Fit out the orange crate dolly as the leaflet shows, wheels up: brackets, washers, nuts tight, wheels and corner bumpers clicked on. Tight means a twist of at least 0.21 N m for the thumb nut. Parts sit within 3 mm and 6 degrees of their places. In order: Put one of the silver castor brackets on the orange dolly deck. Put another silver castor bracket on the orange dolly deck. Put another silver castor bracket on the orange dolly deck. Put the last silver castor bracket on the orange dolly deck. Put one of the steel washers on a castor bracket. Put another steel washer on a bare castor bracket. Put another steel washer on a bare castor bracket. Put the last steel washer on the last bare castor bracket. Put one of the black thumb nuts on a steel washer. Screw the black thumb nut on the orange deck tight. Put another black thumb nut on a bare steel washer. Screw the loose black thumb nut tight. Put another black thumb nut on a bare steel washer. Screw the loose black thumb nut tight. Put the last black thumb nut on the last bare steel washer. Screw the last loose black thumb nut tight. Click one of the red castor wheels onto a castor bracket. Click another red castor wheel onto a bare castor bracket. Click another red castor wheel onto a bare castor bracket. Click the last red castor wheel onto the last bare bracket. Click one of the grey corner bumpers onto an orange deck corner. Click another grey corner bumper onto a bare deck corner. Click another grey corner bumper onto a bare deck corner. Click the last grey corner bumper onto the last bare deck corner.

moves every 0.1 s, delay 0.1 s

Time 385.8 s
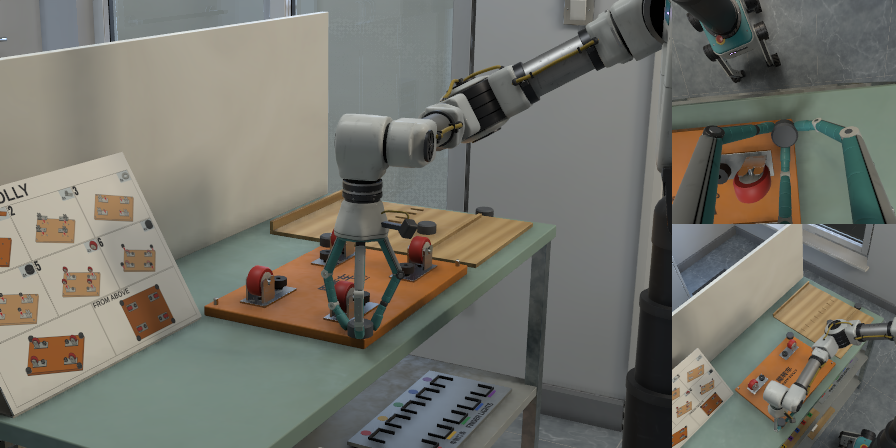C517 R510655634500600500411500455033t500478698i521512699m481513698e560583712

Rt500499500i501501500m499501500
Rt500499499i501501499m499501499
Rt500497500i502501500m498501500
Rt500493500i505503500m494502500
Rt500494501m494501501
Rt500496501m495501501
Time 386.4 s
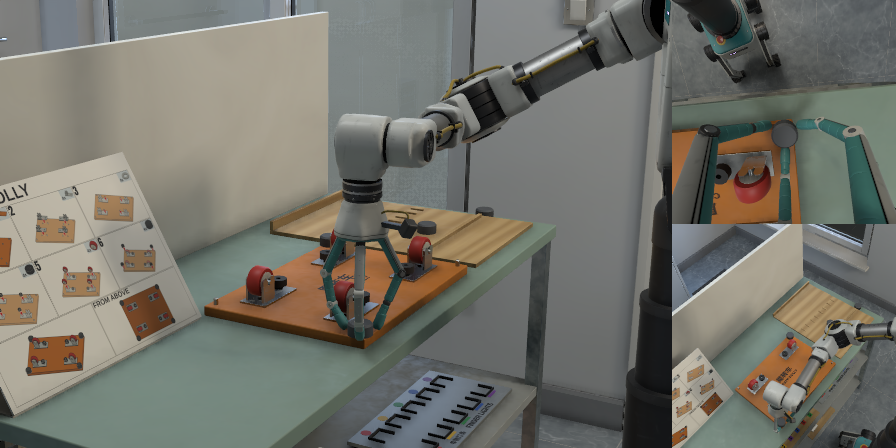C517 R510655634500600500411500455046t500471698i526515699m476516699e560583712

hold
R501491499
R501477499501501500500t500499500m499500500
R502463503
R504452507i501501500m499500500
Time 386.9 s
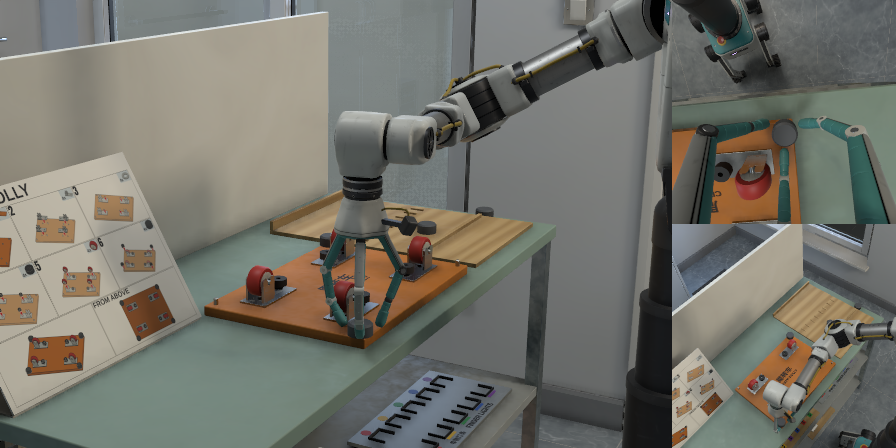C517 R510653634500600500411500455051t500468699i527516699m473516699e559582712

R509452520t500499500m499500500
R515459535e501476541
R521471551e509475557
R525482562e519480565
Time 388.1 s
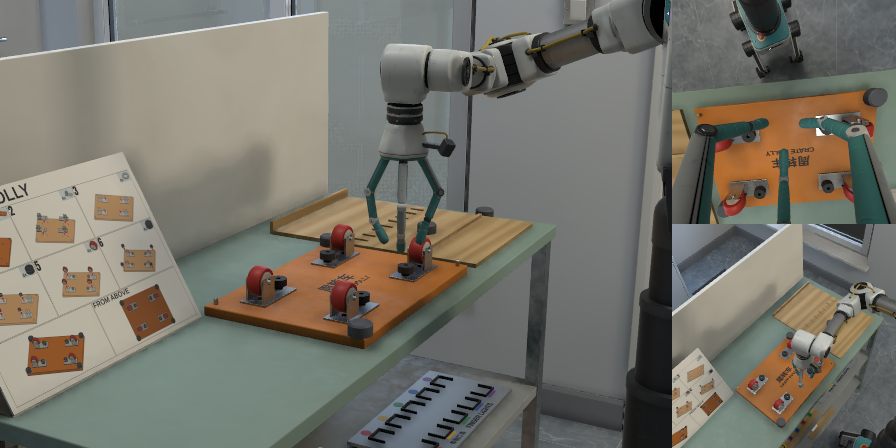C517 R530634687500600500410500456053t500467699i528517699m472516699e585570763

R530499571e562479546
R529499572
R529498571
R530499571
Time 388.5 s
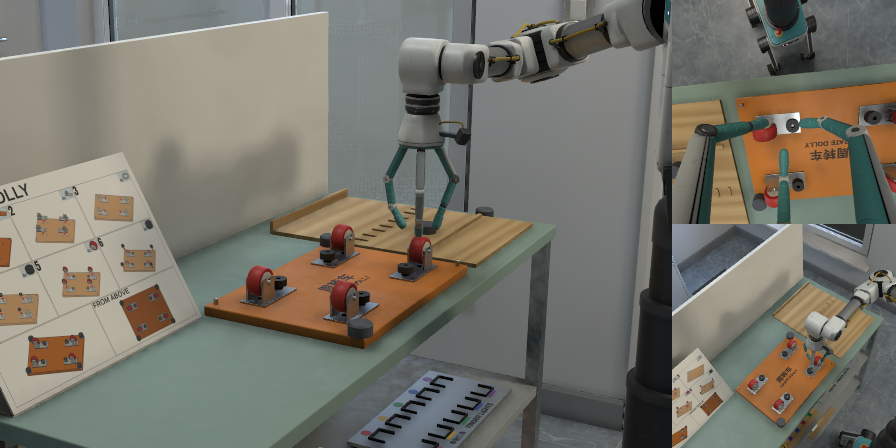C517 R537634708500600500410500456053t500467699i528517699m472516699e600565775

R530499571
R530499572
R529498572
R530498572
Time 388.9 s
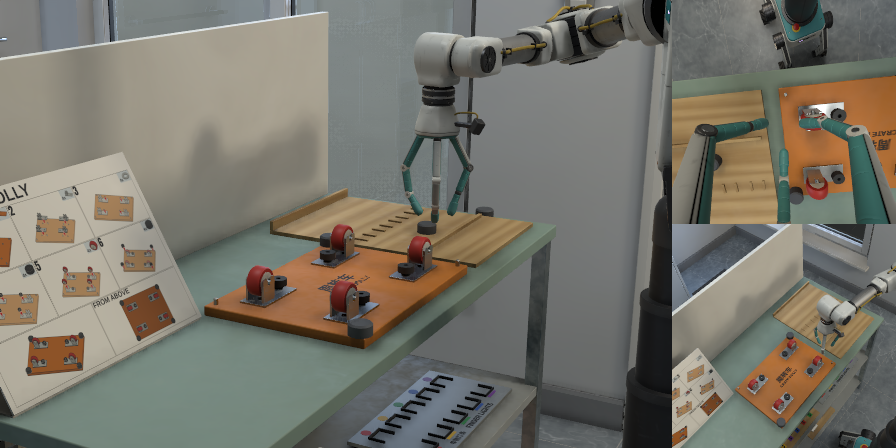C517 R546634731500600500410500456053t500467699i528517699m472516699e620557784

R529498571
R530498571
R530499571
R530498572
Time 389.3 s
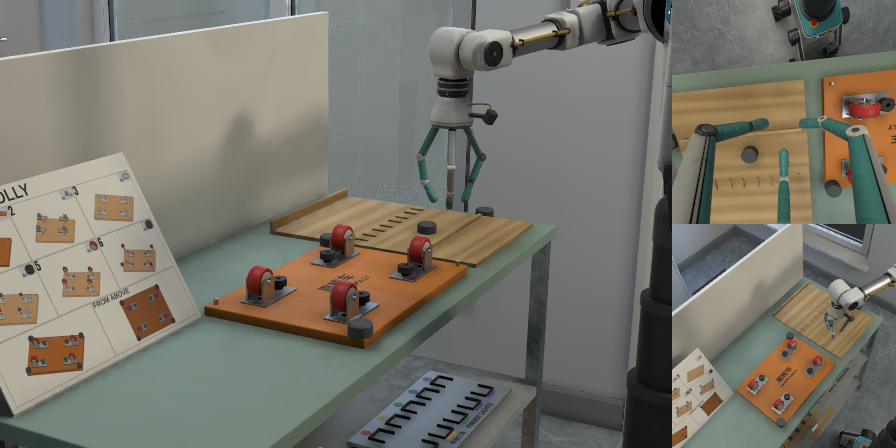C517 R555634755500600500410500456053t500467699i528517699m472516699e639548789

R529498572
R529498572
R529498572
R530498571
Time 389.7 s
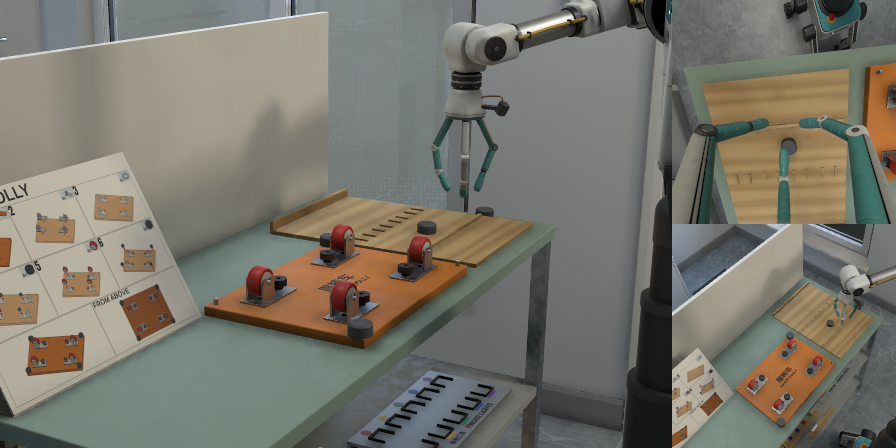C517 R563634778500600500410500456053t500467699i528517699m472516699e652540789

R530499571
R530501571
R528506567
R525513560
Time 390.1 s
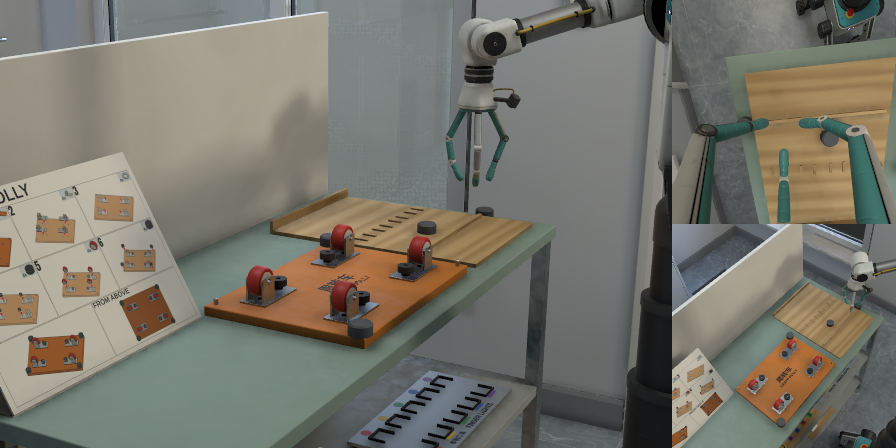C517 R572635802500600500410500456053t500467699i528517699m472516699e659535788

R520524547
R515533533
R509537520
R505535510
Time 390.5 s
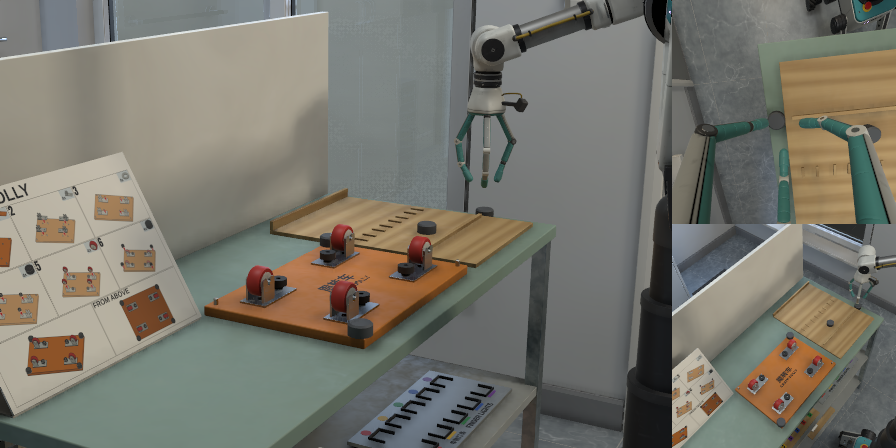C517 R579641819500600500410500456053t500467699i528517699m472516699e659535788

R502526503
R502516499
hold
R501501498
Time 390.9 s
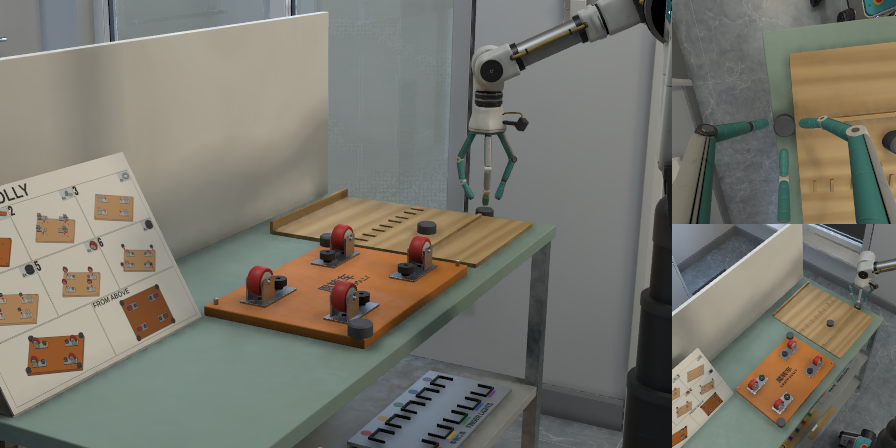C517 R580651822500600500410500456053t500467699i528517699m472516699e657538788

hold
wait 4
R500497498
hold
hold
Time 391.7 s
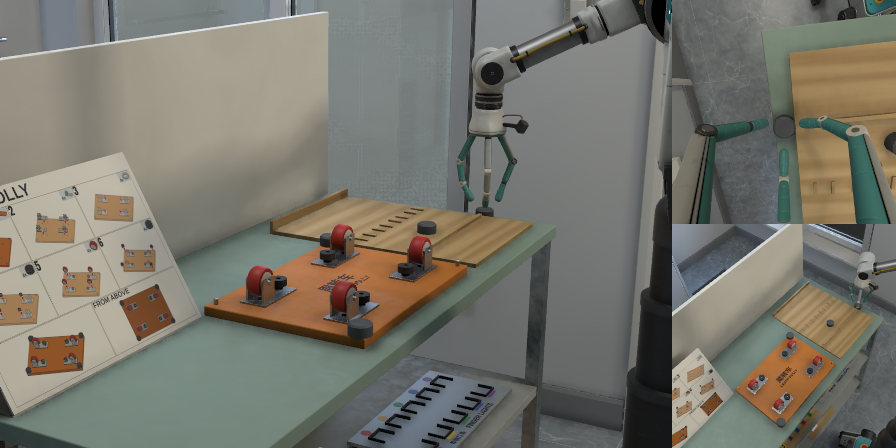C517 R580652822500600500410500456053t500467699i528517699m472516699e657538788

hold
R501499498
R501505498
R502511498499499501500
R502515498
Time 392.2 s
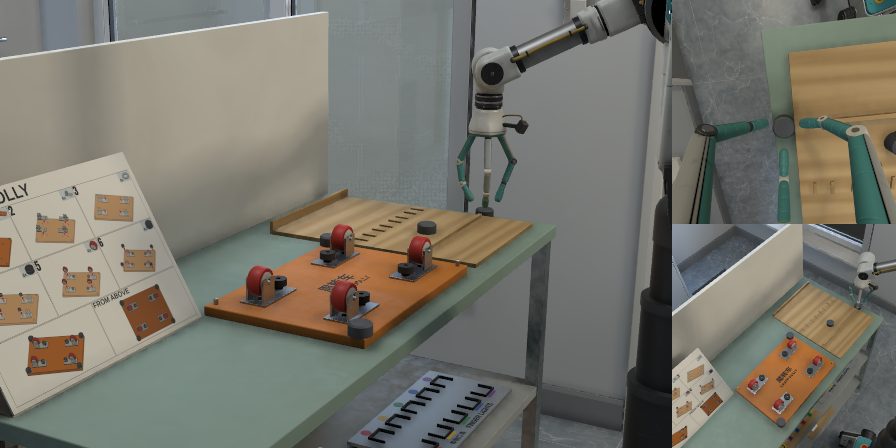C517 R580652822500600500410500456053t500467699i528517699m472516699e656538788

R501515498
R501510498500500500500
hold
hold
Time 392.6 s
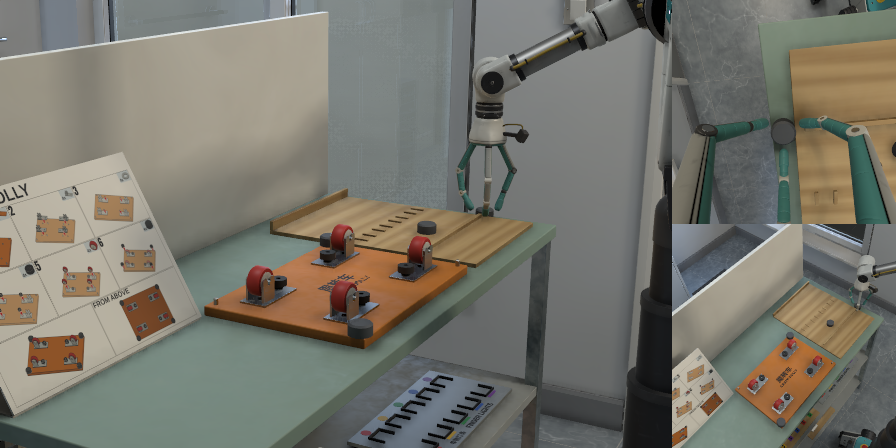C517 R580657821500600499411499455053t500467699i528517699m472516699e655540788

hold
Rt500502500i498499500m502499500
Rt500508500i494496500m507496500
Rt500511500i490494500m510494500
Rt500511500i490494500m510494500
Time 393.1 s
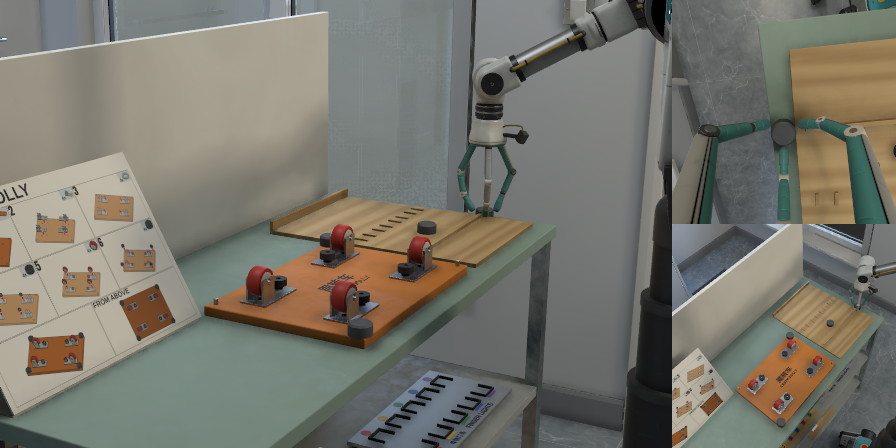C517 R580657821500600499411500455039t500474699i522513699m478513700e655540788

Rt500500499i500499500m501500500
Rt500505498i494497498m508495497
Rt500511496i487493495m515491494
Rt500512497i485492495m515491494
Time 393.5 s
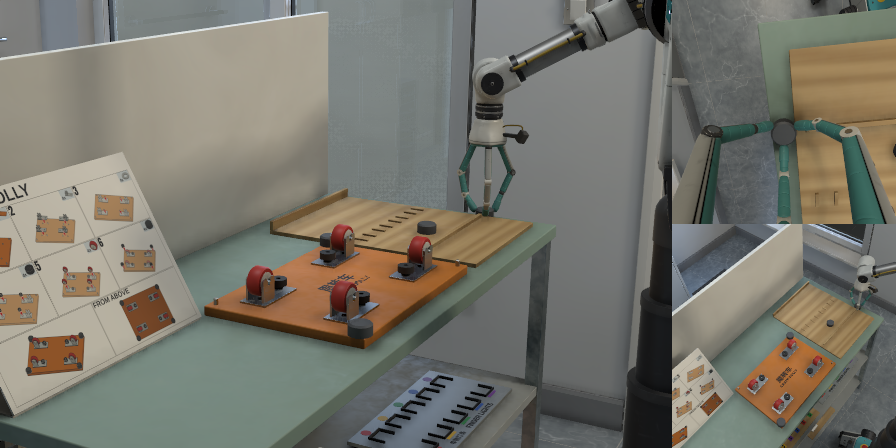C517 R580657821500600499411500455036t500475699i521512699m479512699e655540788

hold
Rt500509498i489494497m511493496
R500497498
R500488495m512492496
R498478489
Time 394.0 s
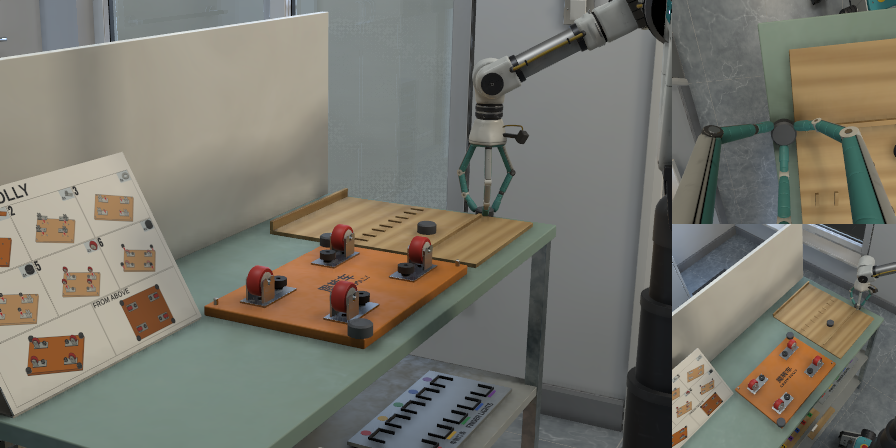C517 R580657821500600499411500455035t500476698i521512699m479512699e655540788

R494472473
R489471456t500511498i487494496m514492496
R485474442t500509498i489495497m512493497
R483477435
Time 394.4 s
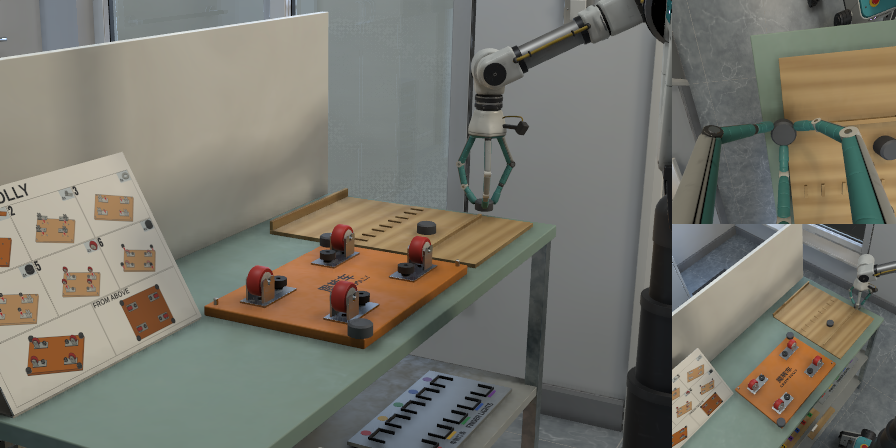C517 R578651815500600500411500455035t500476699i520512699m479512699e658537788

R483480431m512492496
R483481429
R483481429
R483482429
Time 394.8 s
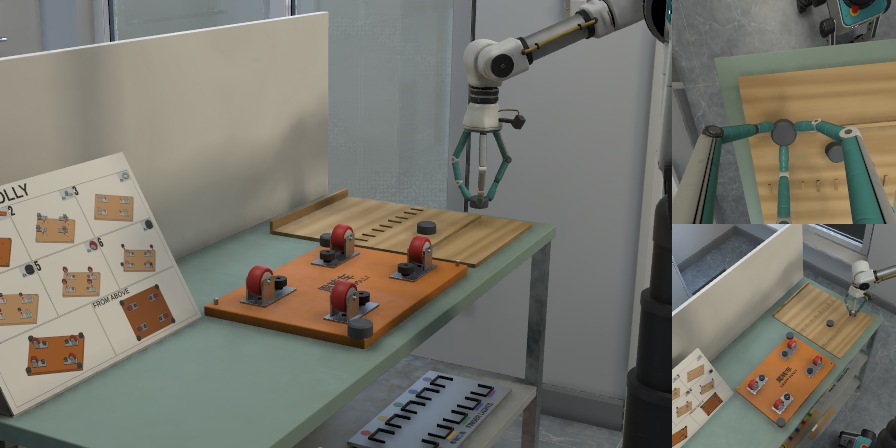C517 R573644794500600500411500455035t500476699i520512699m479512699e658536788

R482481429
R482482429
R482482429
R482482429e472515503
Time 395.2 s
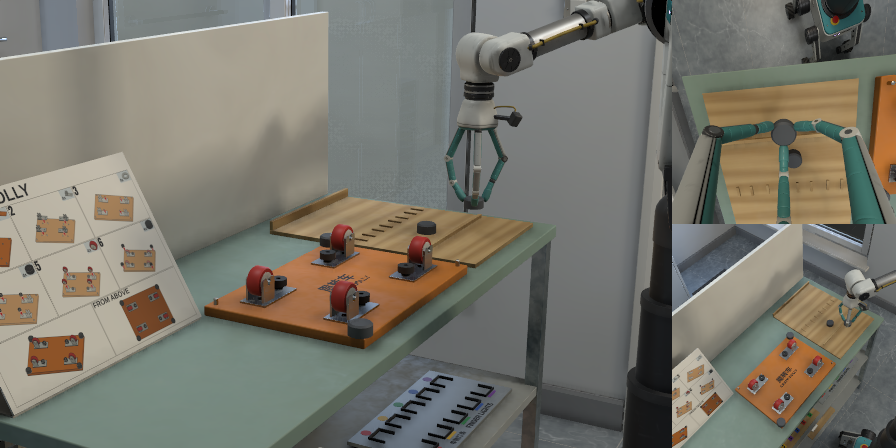C517 R568639772500600500411500455035t500476699i520512699m479512699e654540789

R483481429e466518501
R482481430e462520500
R483482432e458521498
R485485437
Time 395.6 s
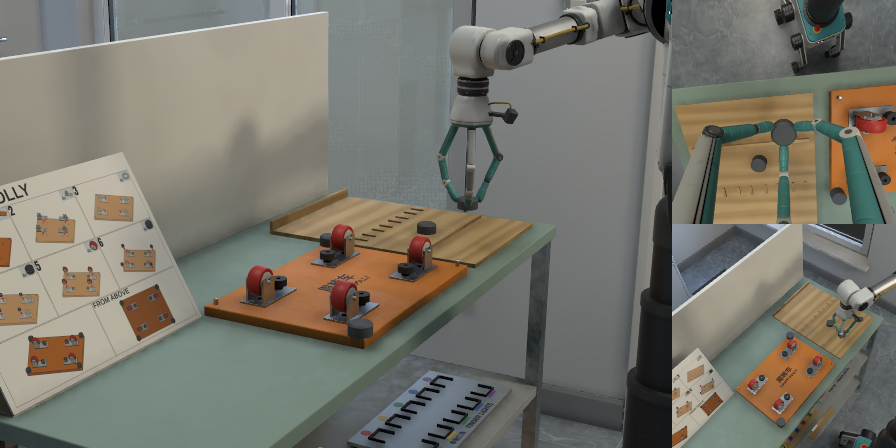C517 R562633749500600500411500455035t500476699i520512699m479512699e643546789

R489494451
R493503466
R497506482
R499504491
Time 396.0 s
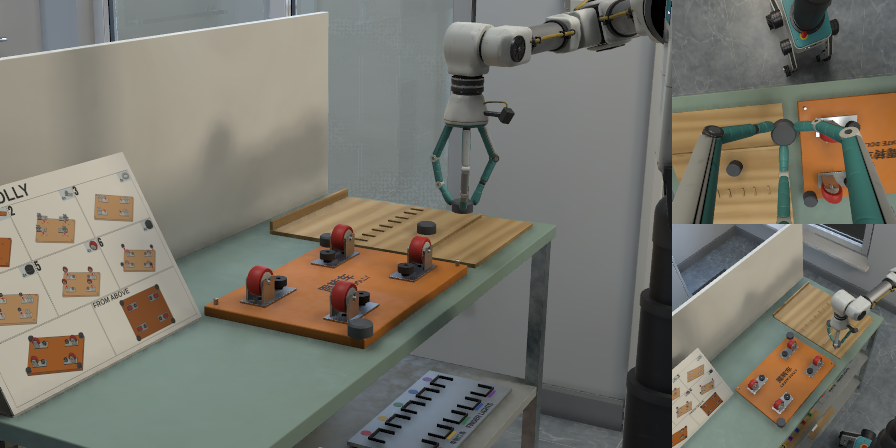C517 R558631732500600500411500455035t500476699i520512699m479512699e631553787

hold
hold
Rt500508498i490493497m513492496
hold
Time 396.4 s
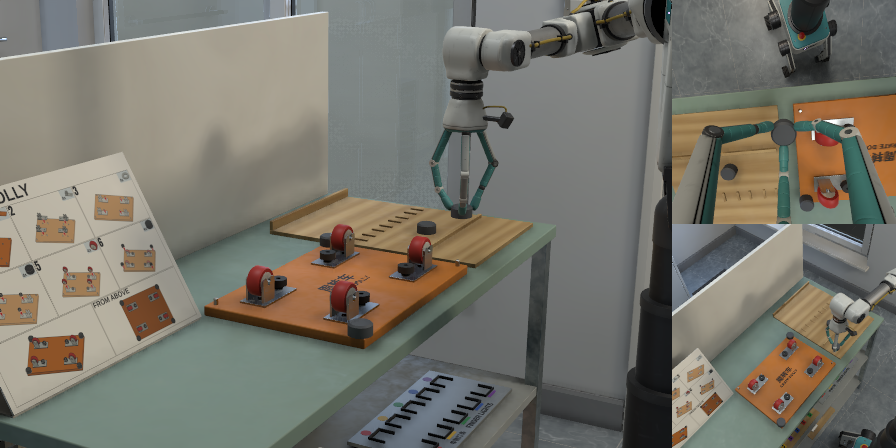C517 R558632730500600500411500455035t500476699i520512699m479512699e629554787

hold
R501499500
R502499500 B501502500
R503499502 B501503500
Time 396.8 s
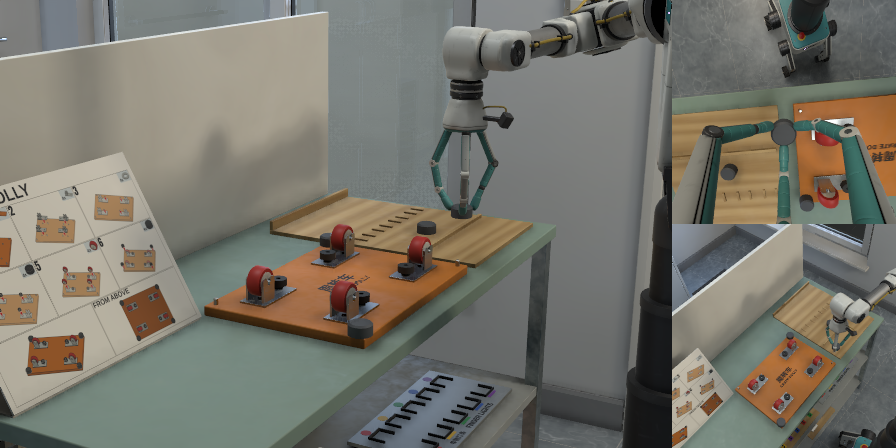C517 R558632730500600499411500455035t500476699i520512699m479512699e629554787

R503498502 B501504500
R504498503 B501505500
R505498505 B502507500
R505499507 B502508500
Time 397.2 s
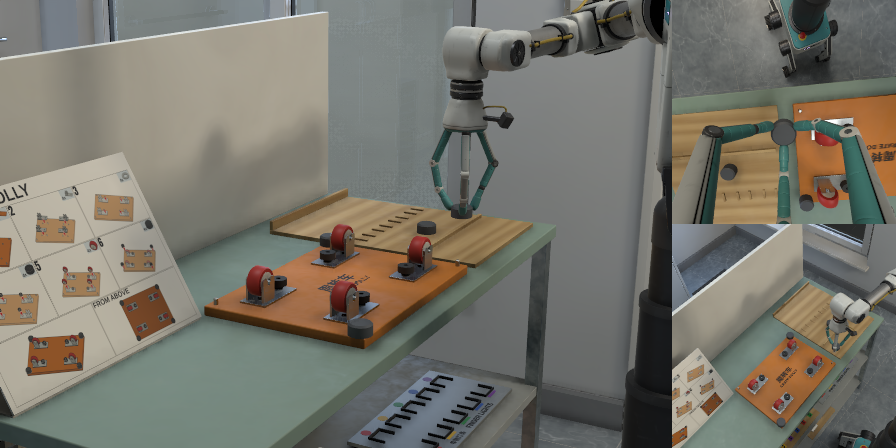C517 R558632730500600499411500455035t500476699i520512699m479512699e630553786

R506499508 B503509499
R507499509 B503509499
R508499511i489495496m512492496 B503510500
R508499512 B503511500
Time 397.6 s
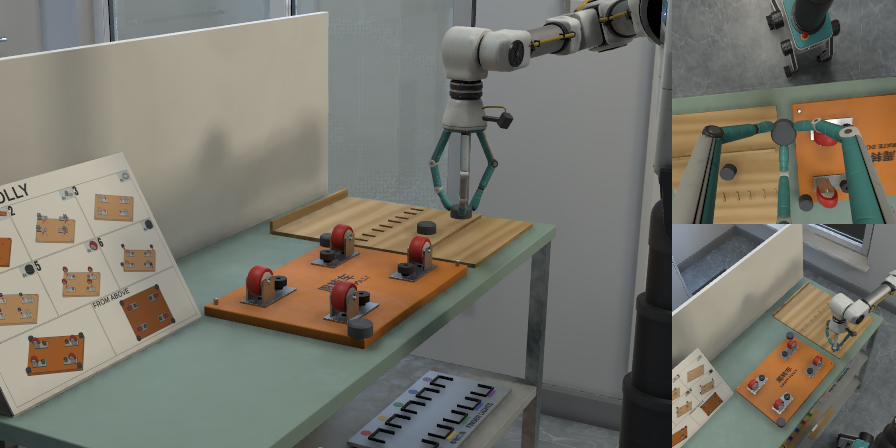C517 R557632730500600499411500455035t500476699i520512699m479512699e632551782

R509499513 B504513500
R509499513 B504513500
R510498514 B504514500
R511498515 B504514499
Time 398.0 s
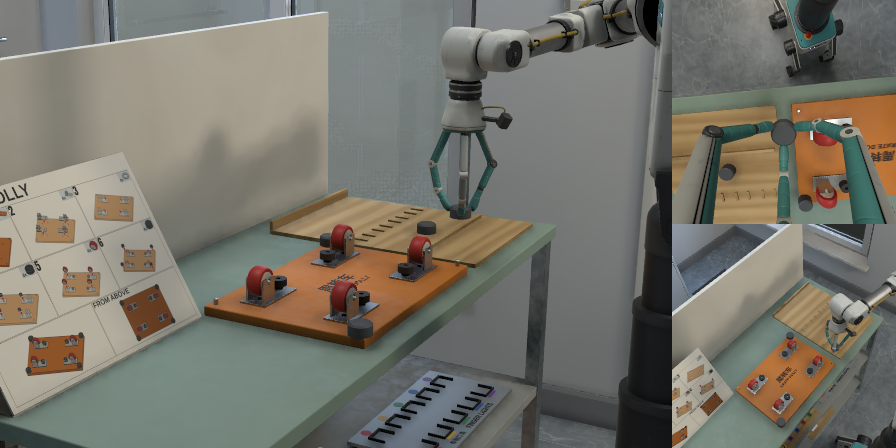C517 R557632729500600499411500455035t500476699i520512698m479512699e633549779

R511498517 B504515499
R511499517 B504515500
R511499518 B505516500
R512499517 B505516500
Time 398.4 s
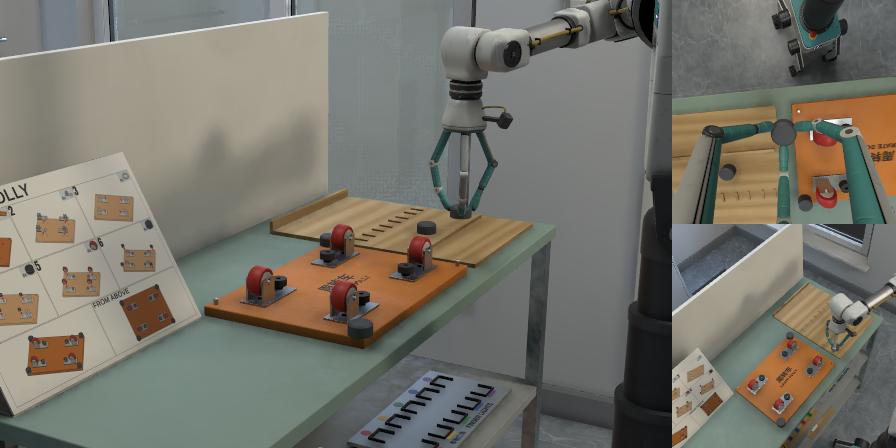C517 R557632729500600499411499455035t500476699i520512698m479512699e636546773

R512499518 B505516499
R513498518 B505516499
R512498519 B505517500
R512499519 B504517500
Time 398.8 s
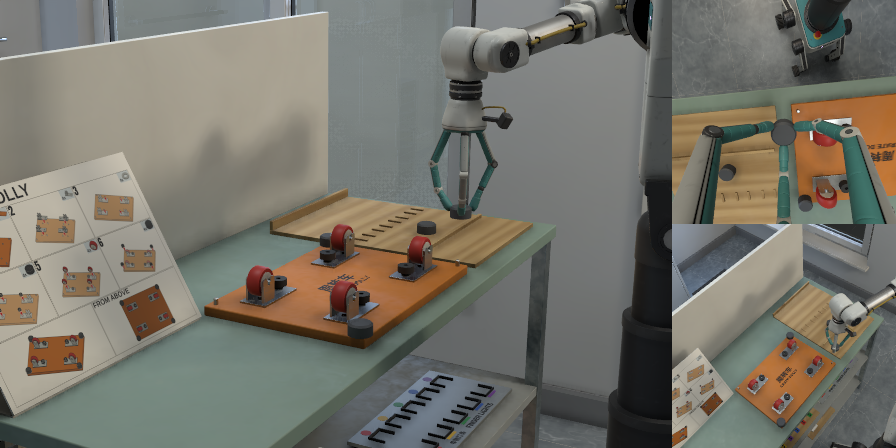C517 R557632729500600499410500456035t500476699i520512698m479512699e639542767

R511499518 B504516500
R512498517 B505515499
R512498518i490494497 B505515499
R511499517 B504515500
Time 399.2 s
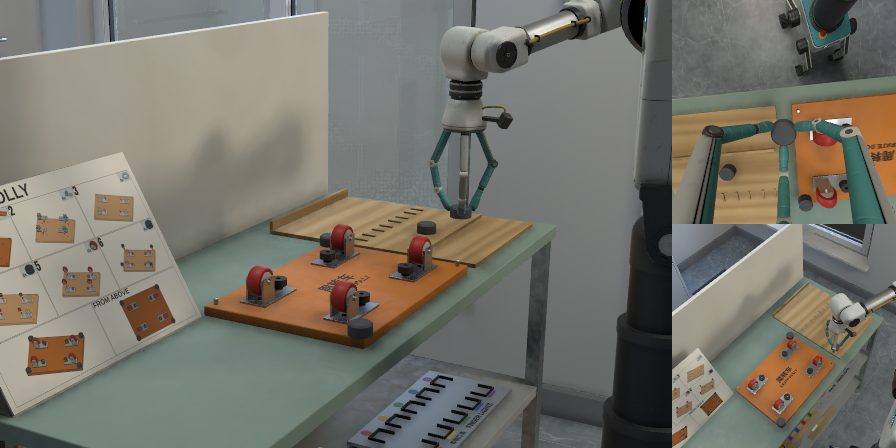C517 R557632729500600499410500456035t500476699i520512698m479512699e641538760

R512499517 B504515500
R511499515 B504515500
R510499515 B504514500
R509499514 B504513500
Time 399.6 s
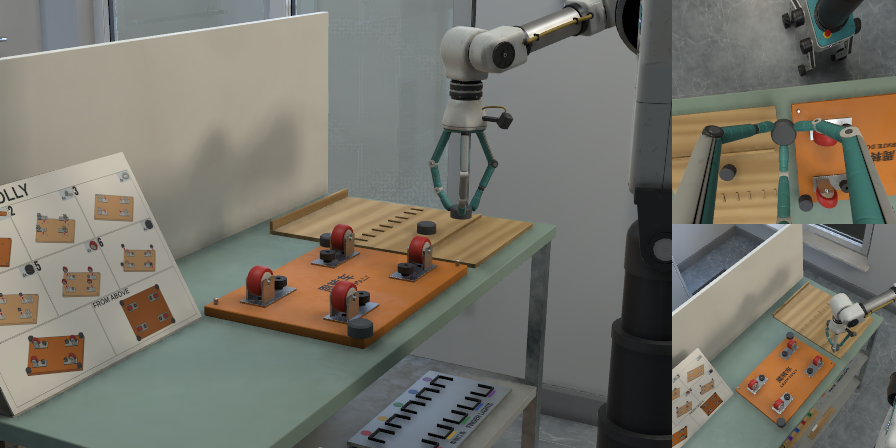C517 R557632729500600499410499456035t500476699i520512698m479512699e642534753

R510498514 B504512499
R509498513 B503511499
R509498511 B503510500
R508499510 B503509500
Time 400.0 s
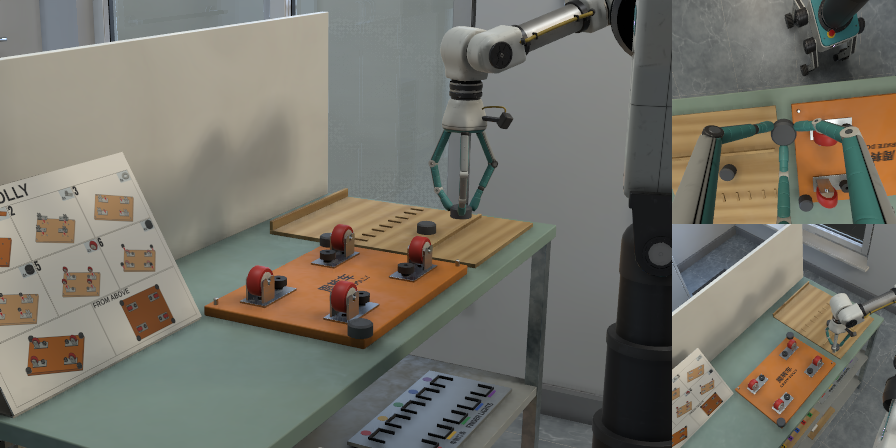C517 R557632729500600499410500456035t500476699i520512698m479512699e643531748

R506499509 B502508500
R505499508 B502507500
R506498507 B502506500
R505498505 B502505500
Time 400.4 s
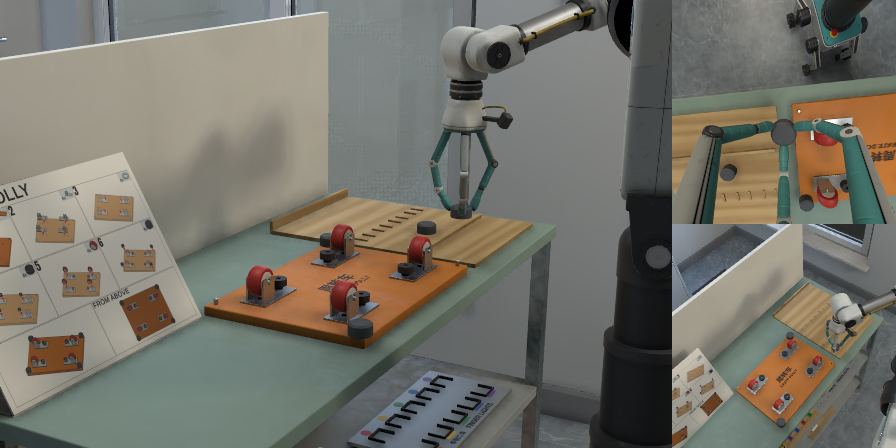C517 R557632730500600499410499456035t500476699i520512698m479512699e643530744

R504499504 B501504500
R503499502
hold
hold
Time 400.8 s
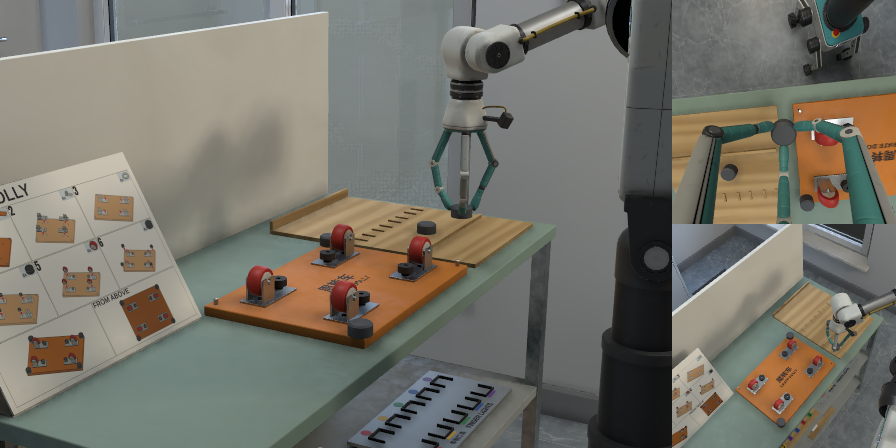C517 R558632730500600499410500456035t500476699i520512698m479512699e644529742

hold
hold
hold
R498493491
R496490482
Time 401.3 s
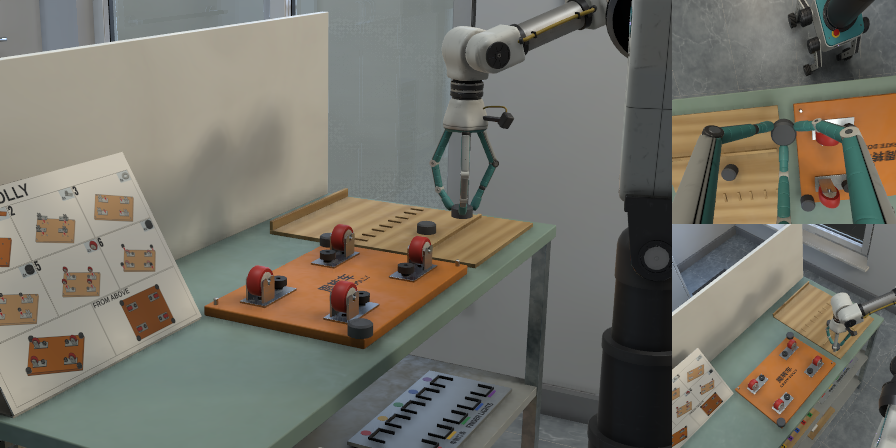C517 R558632731500600499410500456035t500476699i520512698m479512699e644528742

R493498473
R492513469501499500500
R494529475
R496539483
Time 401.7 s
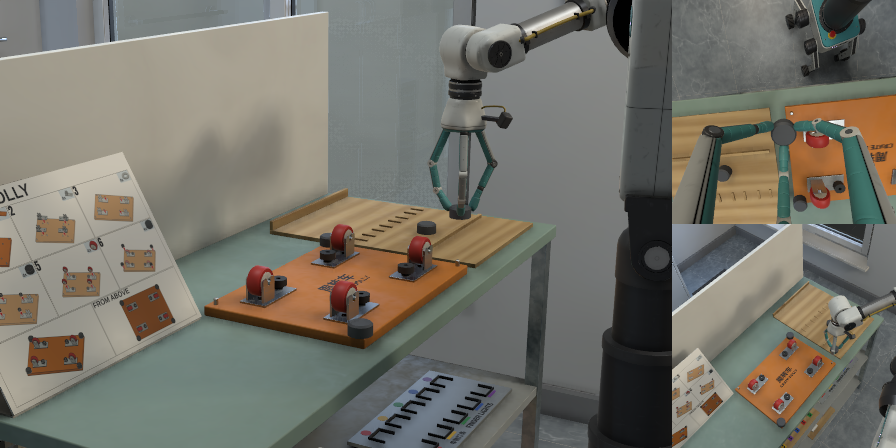C517 R556632724500600500410500456035t500476699i520512698m479512699e641530743

R499538491i491494497m513492495
R500533496
R501521497
hold
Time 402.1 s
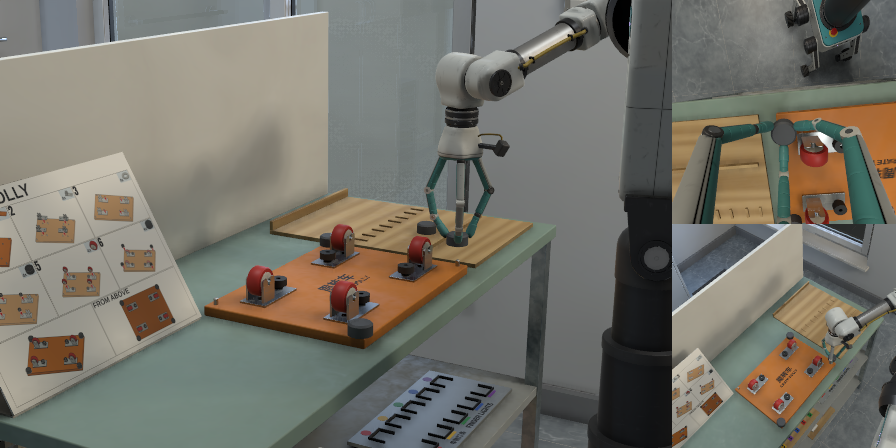C517 R555644720500600500411500455035t500476699i521511698m480512699e636536744

hold
R501500499
hold
hold
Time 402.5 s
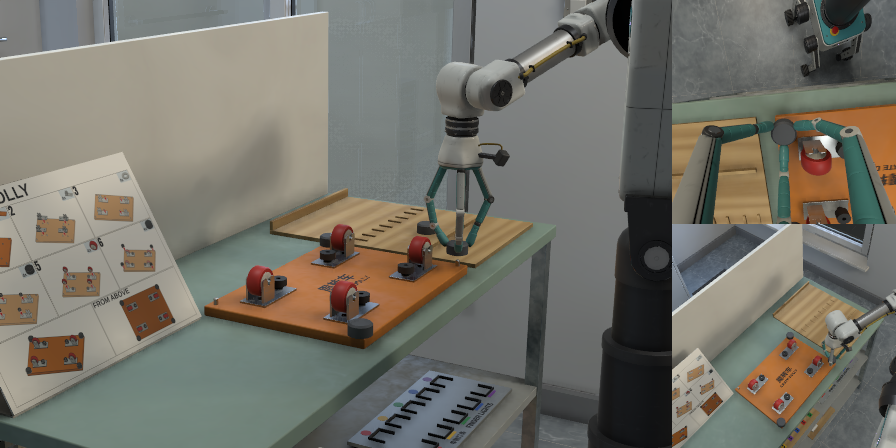C517 R555647720500600500411500455035t500476699i521511698m480512699e635537744

hold
R502503498
R502508498
R502511498
R501511499i490496498m512491496
R501508499
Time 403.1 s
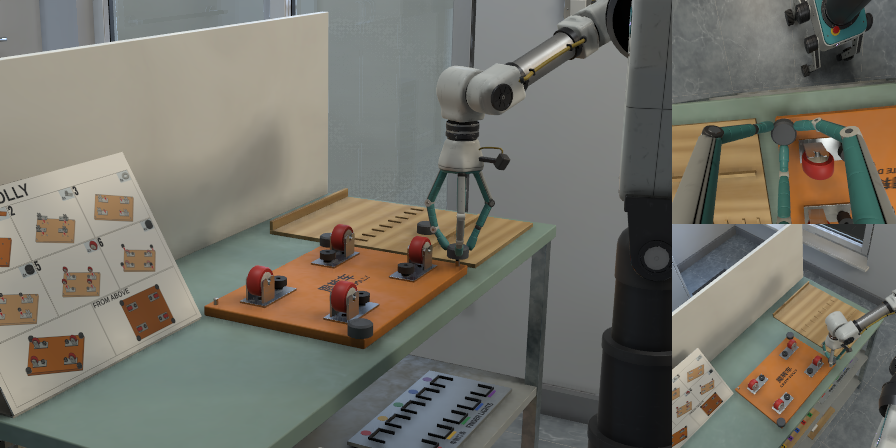C517 R555649720500600500411500455035t500476699i521511698m480512699e635537744

hold
hold
Ri489494497
hold
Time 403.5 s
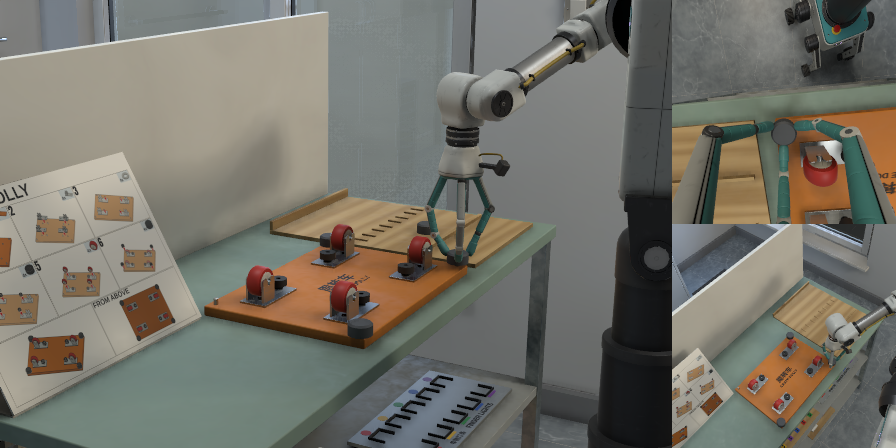C517 R555651720500600500411500455035t500476699i521512699m480512699e634538744

Rt500509498m512491496
Rt500513496i483491494m516488494
R501500499t500525492i469483487m530480487
R501502499t500535486i458476479m542474478
R501505499t500532488i461478481m540475480
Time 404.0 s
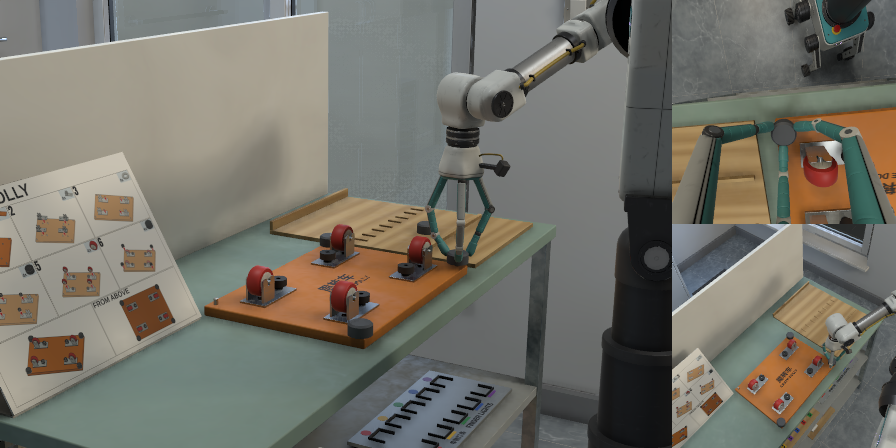C517 R556651720500600500411500455033t500477698i519512698m479511699e634538744

R501508499m541475479
R501511499t500530489i462477481
R501512499
R501516499t500535486i457475477m546472475
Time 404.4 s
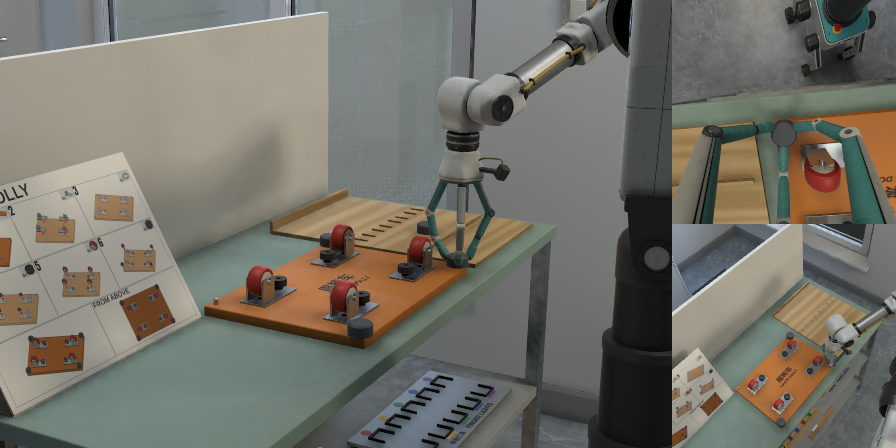C517 R556653720500600500411500455033t500477698i519511698m479511698e634539744

R501519500t500540482i452472472m551471471
R501518500t500545479i447469468m555469466
Rm555469467
R501512500t500544481i448470469
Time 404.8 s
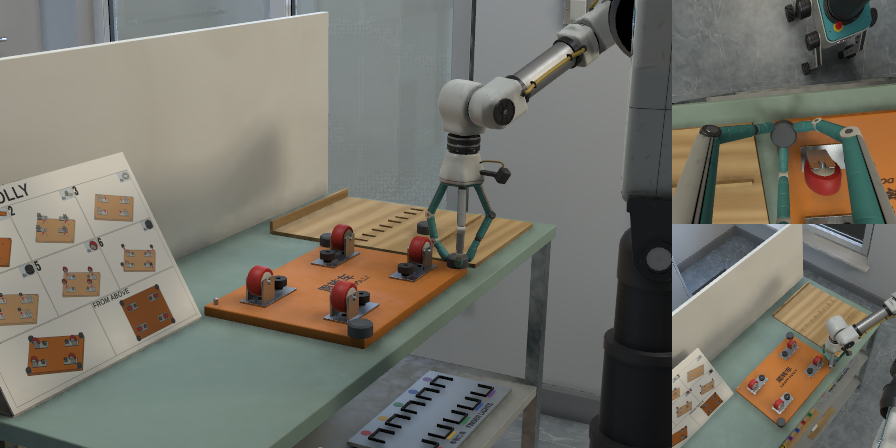C517 R556654720499600501411499455032t500477696i519511697m480511697e633540744

R501507500
R501503500
R501501500
R501501500
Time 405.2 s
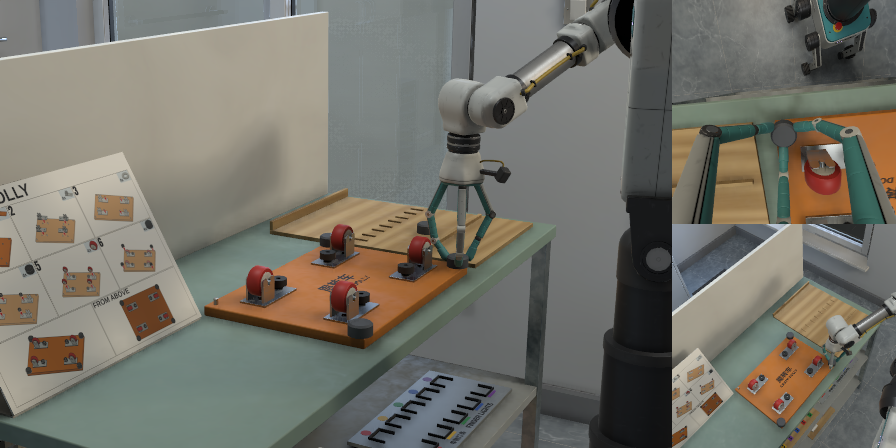C517 R556654720499600500411499455032t500478696i519511697m480511698e634539744

hold
hold
hold
R501498500t500537486i454474476m548473475
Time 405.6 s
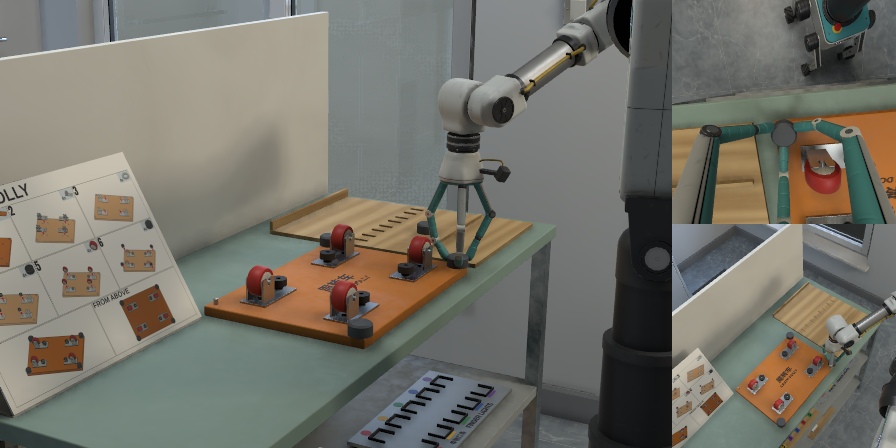C517 R556654720499600500411499455032t500478696i519511697m480511698e634539744

R501495500t500531490i462478482m541477481
Rt500527492i466480485m536479484
Rt500524493i470482487m533481486
Rt500521494i472483489m530482488
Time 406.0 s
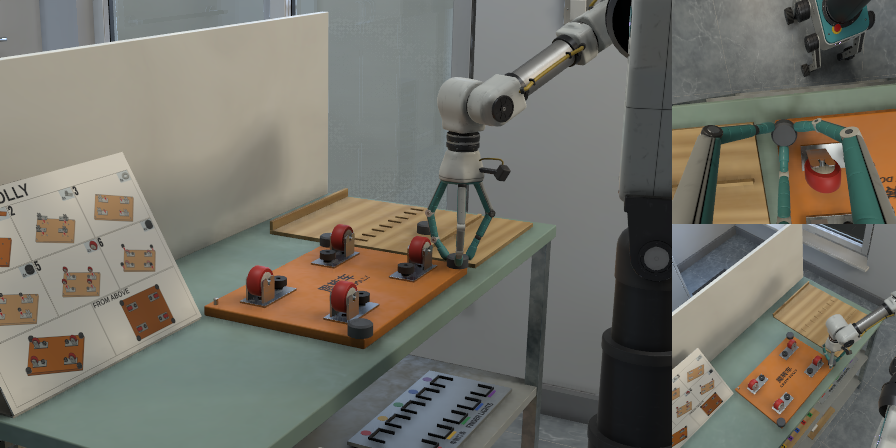C517 R556653720500600500411500455033t500478697i520512698m480512698e634539744

Rt500520494i474484490m528483489
Rt500519494i475485490m527484489
Rt500518495i476486491m526484490
R501498499m525485490
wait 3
Rt500515496i479487492m521487492
Rt500506498i491495497m509494497
Rt500499500i501500500m499500500
Rt500499500i501500500m499500500
Rt500498500i501500500m499501500
Rt500498500i501501500m499501500
Rt500496500i504502500m496502500
R500499498t500495501i505503500m496502500
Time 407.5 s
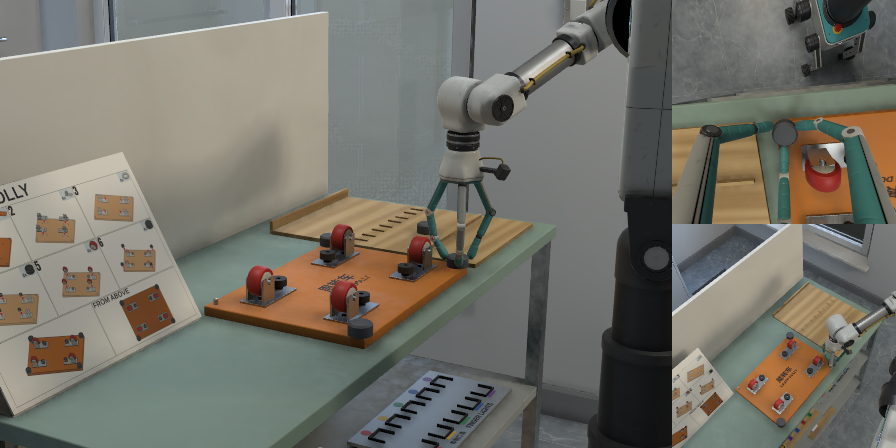C517 R556653720500600500411500455040t500474698i523514699m477514699e634539744

Rt500495501i504502500m496502500
Rt500497501
Ri501500501
R501488500
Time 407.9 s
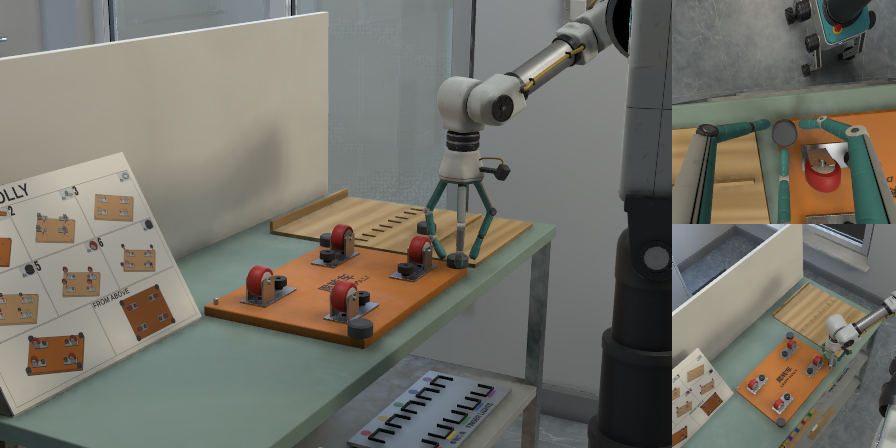C517 R556653720500600500411500455051t500469699i527516699m472516699e634539744

R500476503t500498500i501500500m499500500
R498470519i501500500
R495474539
R492483558
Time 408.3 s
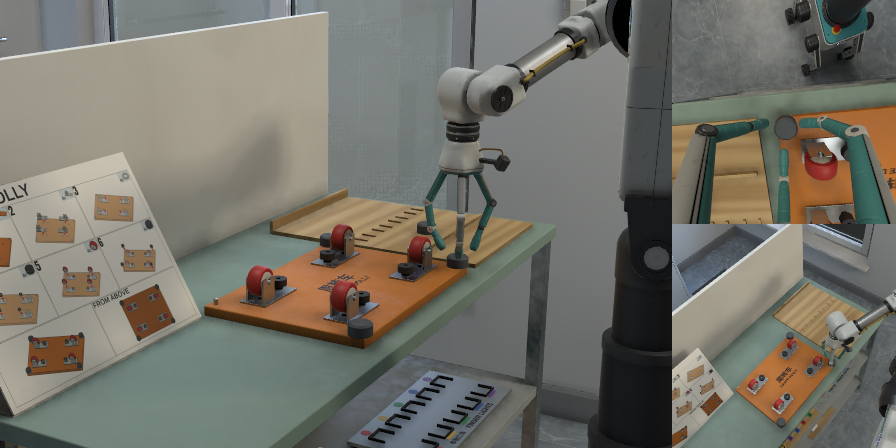C517 R555648722500600500411500455053t500467699i528516699m472516699e636536744

R490490570
R489495575
R490497577
R489498578
